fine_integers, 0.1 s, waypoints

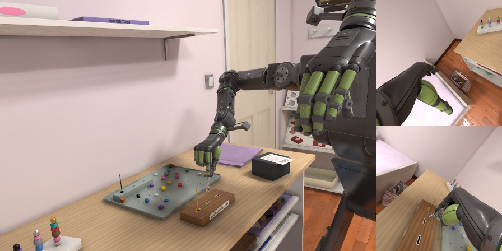R 398 -265 129, 28 21 -94, 90 28 33, 0, tips 15 37 124, 17 51 126, 7 43 71, -10 41 63, -21 39 57. L 509 228 403, 0 0 -100, -100 0 0, 96, tips 15 12 123, 21 -106 124, 4 -106 125, -13 -107 122, -28 -104 102. Base. Camera 933 502 511, -51 -83 -22, -84 53 -7
39825,-26455,12926,17514,24208,5181,0,1466,3720,12434,1661,5132,12552,658,4329,7085,-971,4098,6317,-2090,3947,5737,50904,22758,40286,22206,-22207,-30,9600,1502,1196,12309,2111,-10564,12424,400,-10618,12530,-1256,-10691,12154,-2815,-10436,10223,0,0,0

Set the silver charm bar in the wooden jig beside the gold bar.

39770,-26249,12576,17523,24193,5201,0,1543,4191,12297,1695,4984,12474,656,4328,7075,-980,4065,6339,-2144,3956,5855,50915,22774,40279,22209,-22208,-12,9600,1502,1196,12309,2112,-10564,12424,400,-10618,12530,-1257,-10691,12154,-2815,-10435,10223,-5,3,11
